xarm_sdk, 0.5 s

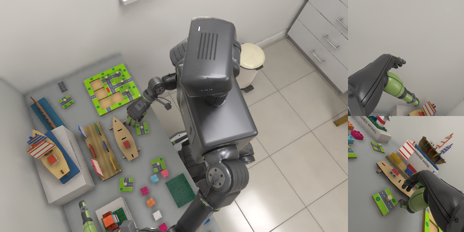R 291 -165 64, 29 11 -95, 82 48 31, 29, tips 15 25 124, 24 69 125, 6 69 125, -10 41 66, -22 39 59. L 485 232 511, 59 -76 -28, -81 -53 -26, 96, tips 15 12 123, 21 -106 124, 4 -106 125, -13 -107 122, -28 -104 102. Base. Camera 217 274 1136, -10 -37 -93, -97 25 0
right.set_servo_cartesian([291.2, -164.7, 64.2, 162.2, 3.1, 119.6])
right.set_gripper_position(257)
right.move_thumb(14.9, 24.8, 124.2)
right.move_index(23.9, 68.7, 125.2)
right.move_middle(5.8, 69.0, 125.4)
right.move_ring(-10.3, 40.6, 65.9)
right.move_little(-21.6, 39.1, 59.4)
left.set_servo_cartesian([484.6, 232.1, 511.5, -137.5, -67.5, -97.1])
left.set_gripper_position(850)
left.move_thumb(15.0, 12.0, 123.1)
left.move_index(21.1, -105.6, 124.2)
left.move_middle(4.0, -106.2, 125.3)
left.move_ring(-12.6, -106.9, 121.5)
left.move_little(-28.1, -104.4, 102.2)
base.move(0.0, 0.0, 0.0)

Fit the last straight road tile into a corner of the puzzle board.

right.set_servo_cartesian([267.3, -148.1, 52.3, 161.7, 0.2, 120.0])
right.set_gripper_position(259)
right.move_thumb(14.9, 24.1, 124.2)
right.move_middle(5.8, 68.9, 125.4)
right.move_ring(-10.3, 40.9, 65.0)
right.move_little(-21.4, 38.9, 59.7)
left.set_servo_cartesian([484.6, 231.4, 511.4, -137.5, -67.4, -97.1])
